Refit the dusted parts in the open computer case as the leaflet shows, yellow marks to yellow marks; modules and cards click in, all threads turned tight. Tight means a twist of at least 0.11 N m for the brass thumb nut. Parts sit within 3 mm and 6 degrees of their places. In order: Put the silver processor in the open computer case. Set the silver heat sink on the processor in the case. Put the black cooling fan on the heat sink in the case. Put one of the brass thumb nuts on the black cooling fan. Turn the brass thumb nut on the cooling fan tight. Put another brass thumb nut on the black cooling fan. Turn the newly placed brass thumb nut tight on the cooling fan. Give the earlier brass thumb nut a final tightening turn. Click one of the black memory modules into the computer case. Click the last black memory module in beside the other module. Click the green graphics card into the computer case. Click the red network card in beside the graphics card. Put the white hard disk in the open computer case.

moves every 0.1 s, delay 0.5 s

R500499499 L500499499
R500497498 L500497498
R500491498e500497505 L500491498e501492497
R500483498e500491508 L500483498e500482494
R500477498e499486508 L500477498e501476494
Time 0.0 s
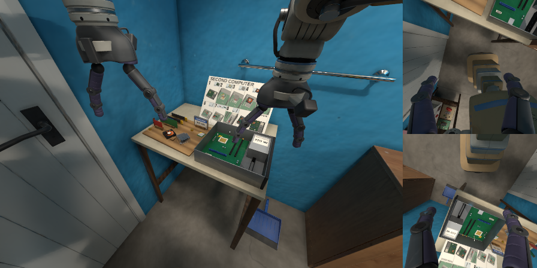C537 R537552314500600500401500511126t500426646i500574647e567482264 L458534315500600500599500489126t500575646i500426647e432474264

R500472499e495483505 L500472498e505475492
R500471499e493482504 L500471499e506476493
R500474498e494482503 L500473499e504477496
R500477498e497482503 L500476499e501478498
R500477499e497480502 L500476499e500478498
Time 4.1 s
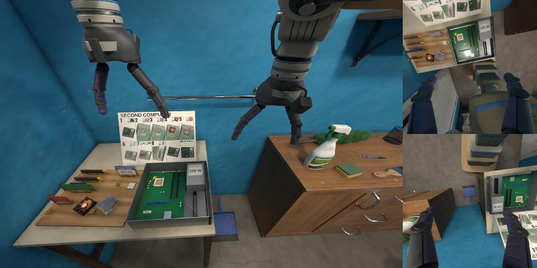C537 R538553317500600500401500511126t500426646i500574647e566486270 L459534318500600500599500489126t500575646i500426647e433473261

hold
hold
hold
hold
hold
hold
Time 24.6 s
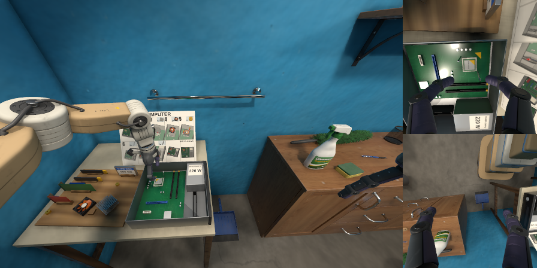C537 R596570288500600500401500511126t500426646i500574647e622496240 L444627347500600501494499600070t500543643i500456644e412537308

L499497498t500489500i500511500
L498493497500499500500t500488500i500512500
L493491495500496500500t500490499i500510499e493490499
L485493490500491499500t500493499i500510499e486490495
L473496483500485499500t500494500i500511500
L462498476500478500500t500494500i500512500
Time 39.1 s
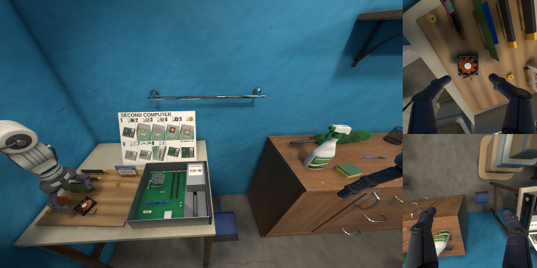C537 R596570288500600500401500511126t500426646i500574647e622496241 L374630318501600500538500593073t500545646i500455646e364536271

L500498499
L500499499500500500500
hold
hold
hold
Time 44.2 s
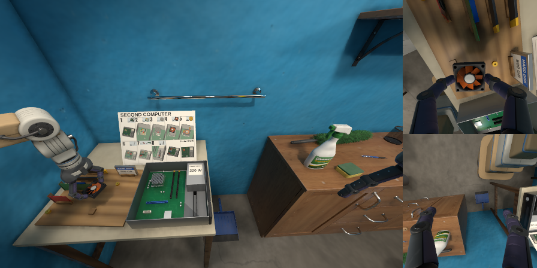C537 R596570288500600500401500511126t500426646i500574647e622496240 L392623325500600500527500596053t500535646i500465646e371535281

L553499522501490500500e554500522
L542502517501492500500e544506516
L530506511501495499500
L515512505
L505513502501499500500
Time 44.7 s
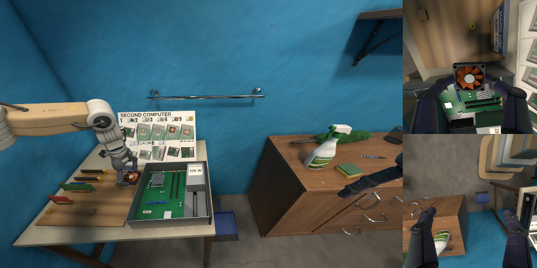C537 R596570288500600500401500511126t500426646i500574647e622496240 L425624339500600499508501600053t500535646i500465646e394533301

L500509500
hold
hold
hold
hold
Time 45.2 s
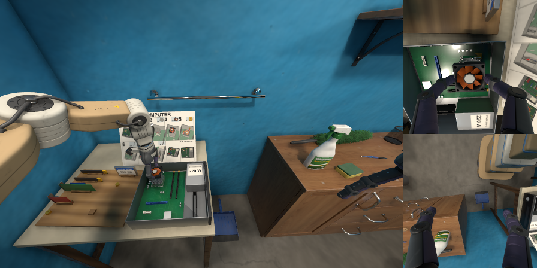C537 R596571287500600500401500511126t500426646i500574647e622496240 L444627347500600499495501600053t500535646i500465646e413535308

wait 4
L498499498
hold
hold
hold
L499498499
hold
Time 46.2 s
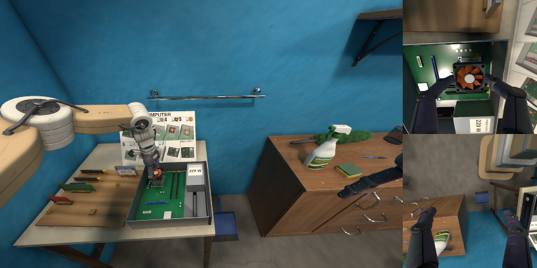C537 R596571288500600500401500511126t500426646i500574647e622496240 L444629347500600500495500600053t500535646i500465646e414537308

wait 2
L499500499
L499501499
L499502499
L499503499
L499504499
L500504499
L500504498
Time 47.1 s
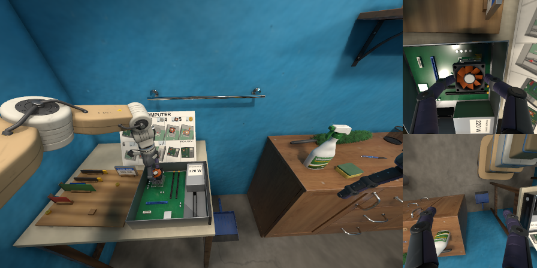C537 R596571288500600500401500511126t500426646i500574647e622496240 L444630347500600500495500600053t500535646i500465646e414537308

L499505498
L499504499
L499504499
L499504499
L499504498
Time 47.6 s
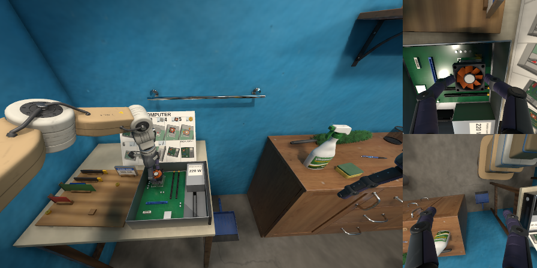C537 R596571288500600500401500511126t500426646i500574647e622496240 L444632347500600500495500600053t500535646i500465646e414539308

L499505498
L499498499
hold
L499495499
hold
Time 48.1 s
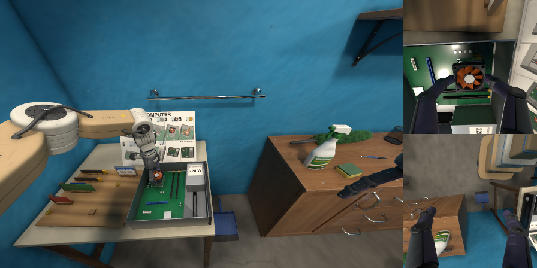C537 R596571288500600500401500511126t500426646i500574647e622496240 L444635348500600500495500600053t500535646i500465646e414540308

hold
hold
hold
L499499498500500499500
hold
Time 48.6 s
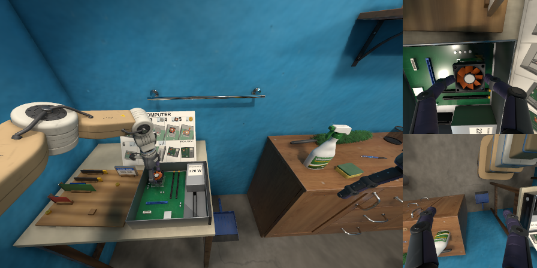C537 R596571288500600500401500511126t500426646i500574647e622496240 L444635347500600500495500600053t500535646i500465646e415540308

L499501498499500499500
L499503498
L499504498
L499504499
L499502499
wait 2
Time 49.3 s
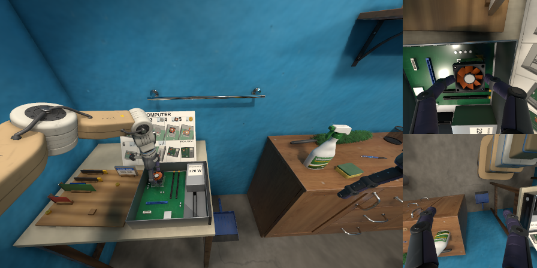C537 R596571288500600500401500511126t500426646i500574647e622496240 L444635347501600499495501600053t500535646i500465646e414541308

Lt500491499i500514498
Lt500501500i500501500
Lt500502500i500498500
Lt500504500i500496500
hold
L500497498
L500493498t500501500
L499488499
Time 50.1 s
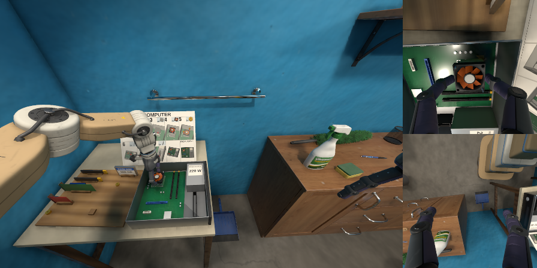C537 R596571288500600500401500511126t500426646i500574647e622496240 L444637347501600499495501600056t500536646i500464647e414542308

L499486499
L500486498
L500491498
L499495499
hold
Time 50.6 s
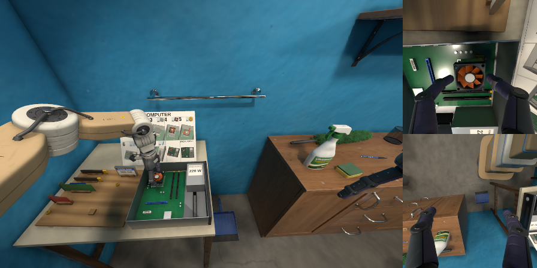C537 R596571288500600500401500511126t500426646i500574647e622496240 L444635347501600499495501600062t500539646i500461647e414541308

hold
L499493498t500494500i500506500
L498488498500499500500t500488500i500512500
L494484498500494500500t500488500i500512500
L487485498500487500500t500489500i500512500
L477490497500477500500t500497499i500505499
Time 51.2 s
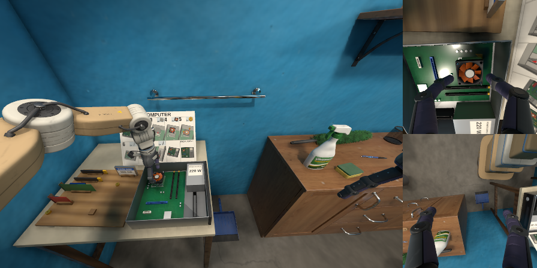C537 R596571288500600500401500511126t500426646i500574647e622496240 L444631347501600499495501600062t500539646i500461647e413538308

L468496496500468500500t500492498i500513497e476498494
L459499495500458500500t500497499i500504499e471498491
L453499495500451500500t500492498i500511497e471501488
L449499495499448500500t500500501i500501501e469500488
L449499494499448500500t500495499i500508498e472501487
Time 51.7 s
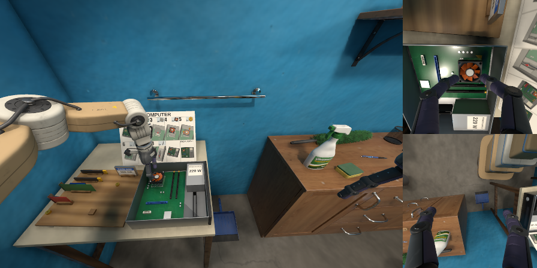C537 R596571288500600500401500511126t500426646i500574647e622496240 L441626347501600500486500599037t500527646i500473647e410536307

L451498495500449500500t500504502i500494502e475502486
L453500494500451501500e479503487
L460501495500458501500e487503490
L469505496500467500500e491504493
L479514497500477500500
